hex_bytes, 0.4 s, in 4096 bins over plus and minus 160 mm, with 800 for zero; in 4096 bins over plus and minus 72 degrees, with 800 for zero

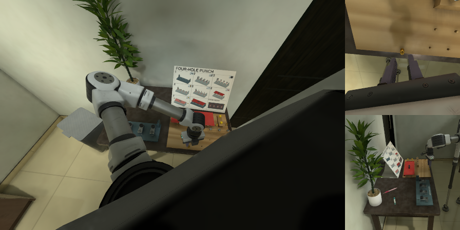R 102 627 267, 0 100 -1, 98 1 22, 27. Camera 703, 0 80 60, 100 0 0

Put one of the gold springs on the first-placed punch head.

8237FC9127FE80E7FFC09
